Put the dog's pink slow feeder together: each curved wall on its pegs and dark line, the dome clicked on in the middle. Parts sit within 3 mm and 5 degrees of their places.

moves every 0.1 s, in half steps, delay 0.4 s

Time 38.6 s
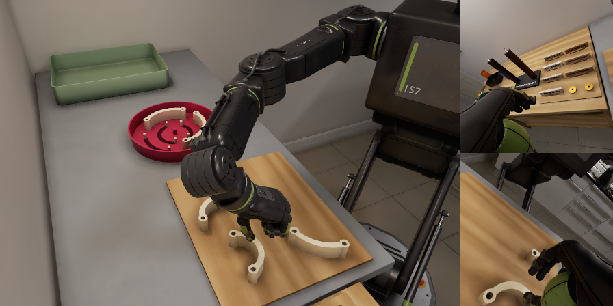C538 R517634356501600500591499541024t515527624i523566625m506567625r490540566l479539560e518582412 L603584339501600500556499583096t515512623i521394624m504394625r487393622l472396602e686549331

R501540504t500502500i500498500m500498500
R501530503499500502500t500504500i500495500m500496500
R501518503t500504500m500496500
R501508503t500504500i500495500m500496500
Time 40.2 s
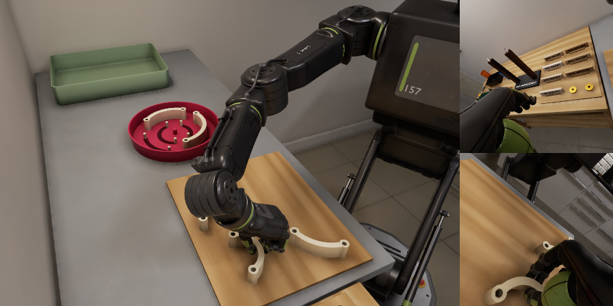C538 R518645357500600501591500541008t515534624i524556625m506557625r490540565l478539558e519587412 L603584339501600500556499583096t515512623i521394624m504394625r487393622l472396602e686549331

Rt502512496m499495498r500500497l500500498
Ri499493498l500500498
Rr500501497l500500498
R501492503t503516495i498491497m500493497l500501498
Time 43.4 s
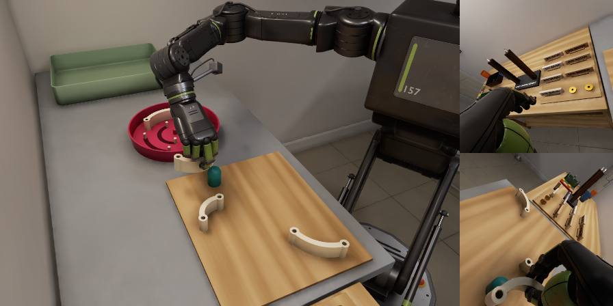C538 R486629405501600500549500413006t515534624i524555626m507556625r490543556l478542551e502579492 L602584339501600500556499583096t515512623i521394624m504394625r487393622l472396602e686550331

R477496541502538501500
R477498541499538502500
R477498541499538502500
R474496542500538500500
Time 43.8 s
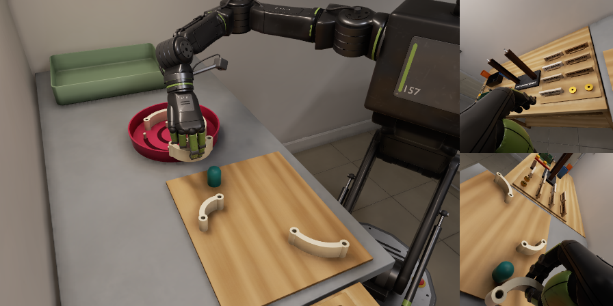C538 R480629413501600500522500402006t515534624i524555626m507556625r490543556l478542551e507577502 L602584339501600500556499583096t515512623i521394624m504394625r487393622l472396602e686550331

R474496542500540500500
R474498542500540500500
R477498541500538500500e521494529
R474498542500536500500e519500524
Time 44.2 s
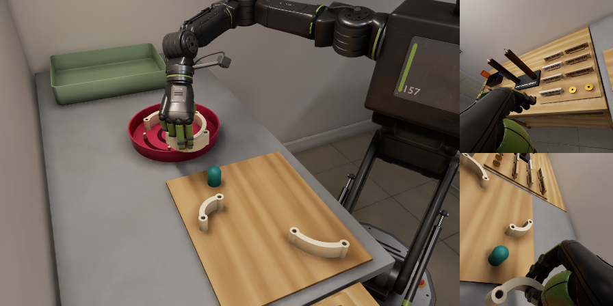C538 R475629422500600500494500400006t515534624i524555626m507556625r490543556l478542551e512574511 L602584339501600500556499583096t515512623i521394624m504394625r487393622l472396602e686550331

R474498542500538500500t504520493i497487495m499492497e520494522
R474498544502538501500
R474498544502538501500
R474496544500538500500
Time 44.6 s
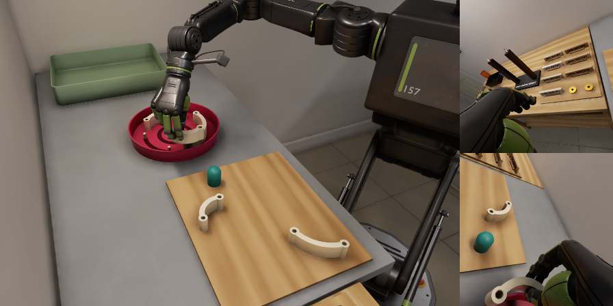C538 R469629431500600500465500406006t515534624i524555626m507556625r490543556l478542551e517572517 L602584339501600500556499583096t515512623i521394624m504394625r487393622l472396602e686550331

R473498546500538500500
R471498545499538502500
R470498547500540500500
R470502547500540500500
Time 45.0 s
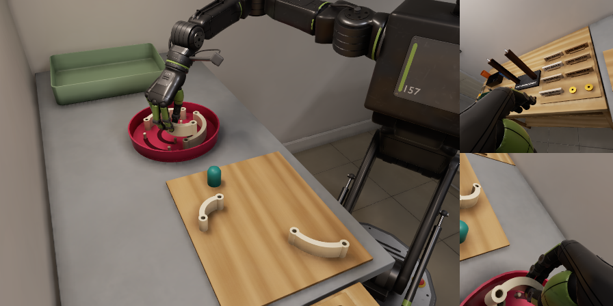C538 R462630441501600501440501420006t515534624i524555626m506556625r490543556l478542551e520570521 L602584339501600500556500583096t515512623i521394624m504394625r487393622l472396602e686550331

R470508547502538501500
R474518542502536501500
R485526524500528500500
R495528509500518500500
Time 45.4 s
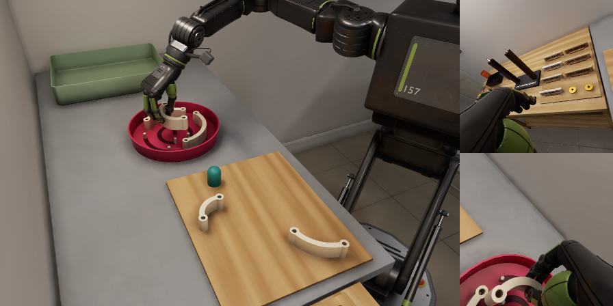C538 R456630451501600500419501441006t515534624i524555626m506556625r490543556l478542551e523568523 L602584339501600500556500583096t515512623i521394624m504394625r487393622l472396602e686550331

R502516501500508500500
R503504499
hold
hold
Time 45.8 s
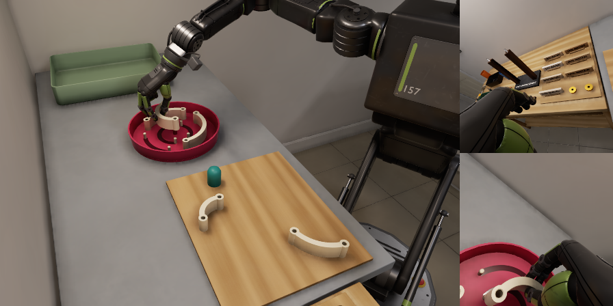C538 R452635457501600500409501459006t515534624i524555626m506556625r490543556l478542551e523568523 L602584339501600500556500583096t515512623i521394624m504394625r487393622l472396602e686550331

hold
hold
R503496497
hold
R501496496
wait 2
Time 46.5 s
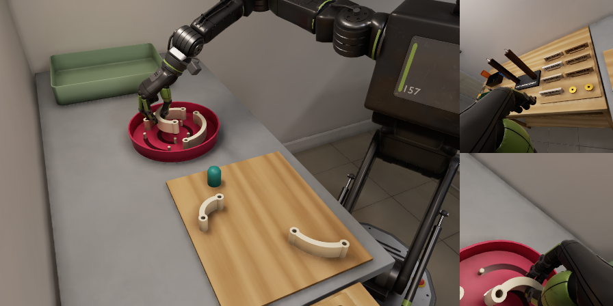C538 R452636457501600500409501460006t515534624i524555626m506556625r490543556l478542551e523568523 L602584339501600500556500583096t515512623i521394624m504394625r487393622l472396602e686550331

R501508503497504503500
R499516504494506504500
R501518503495504502500
R502514501
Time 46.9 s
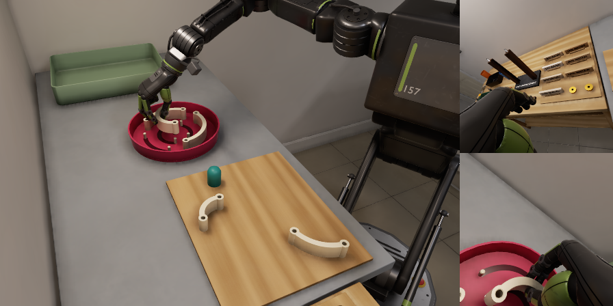C538 R452636456501600500409501460006t515534624i524555626m506556625r490543556l478542551e522568523 L602584339501600500556500583096t515512623i521394624m504394625r487393622l472396602e686550331

R503512499
R501508498
R502508501499502504500
R504510501497502509500
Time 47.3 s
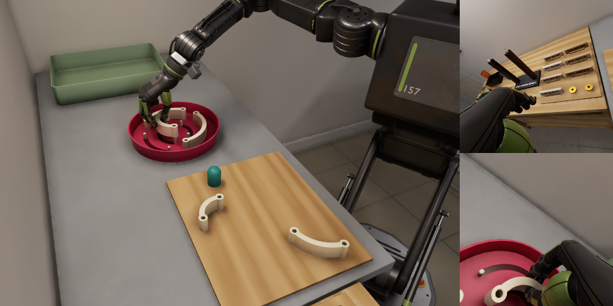C538 R451640457499600497407498462006t515534624i524555626m506556625r490543556l478542551e523568523 L602584339501600500556500583096t515512623i521394624m504394625r487393622l472396602e686550331

R506514502495500515500e509510510
R506514502493500519500t503519493i497486493m500493496
R506514502491500520500
R506512502492500516500
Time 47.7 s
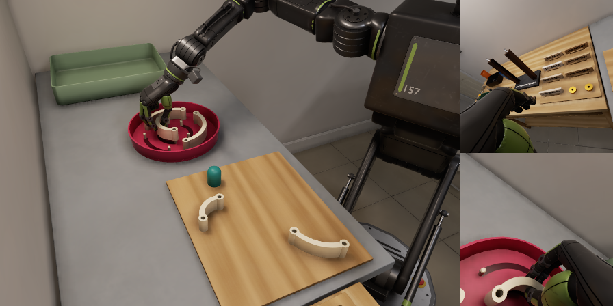C538 R451643457496600496407494463006t515534624i524555626m506556626r490543556l478542551e523568523 L602584339501600500556499583096t515512623i521394624m504394625r487393622l472396602e686550331

R504506499497500509500
R503502499499500504500
Rt503516495m499491496
hold
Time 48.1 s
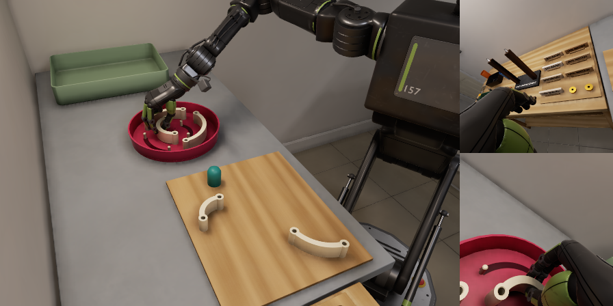C538 R452645457483598490409480463006t516535624i524556626m507557626r490543556l478542551e525571526 L603584339501600500556500583096t515512623i521394624m504394625r487393622l472396602e686550331

Rt502512496i497488495m499493496
Rt501504499i499496499m500498499
R503498499t500499500i500501500m500501500
Rt500497500i500503500m500503500
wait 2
Ri500502500m500502500r500500501
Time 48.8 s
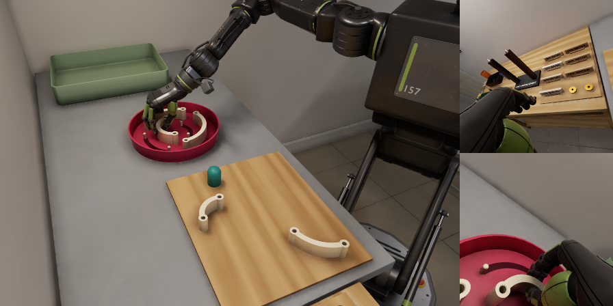C538 R452645457481598489409479464008t515535624i524558626m507559626r490543556l478542551e526571526 L602584339501600500556500583096t515512623i521394624m504394625r487393622l472396602e686550331

R502492501i500502500l500500503
R502476501r500498506l500499504
R503458499t500495501i500506500m499505500r501496505l501498506
R512434490501494498500r500498506
R526420475503488499500r500501503l500500502
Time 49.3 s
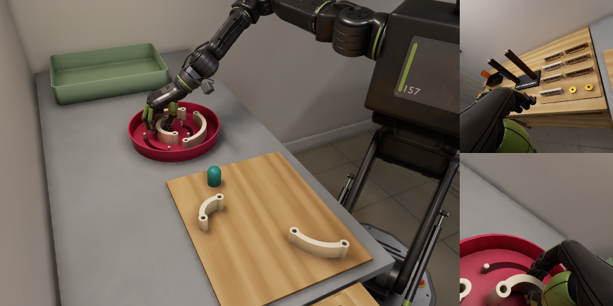C538 R452646457481598489409479464013t515533624i524560626m507561626r490543556l478542551e526571526 L602584339501600500556500583096t515512623i521394624m504394625r487393622l472396602e686550331

R547438451503484497500r500501503l500500502
R566466428501482496500r500500502
R577488417501482496500
R577496417503482497500r500499501
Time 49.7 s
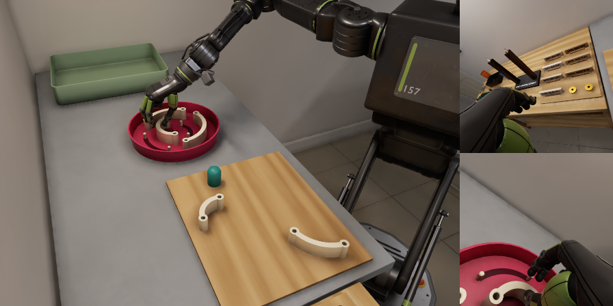C538 R453635455482598489410479461022t515529625i524566626m506566626r490540563l478540557e529567528 L602584339501600500556500583096t515512623i521394624m504394625r487393622l472396602e686550331

R577498417504480495500l501499501
R578498418504478495500
R578498418503478497500
R578498420503480497500
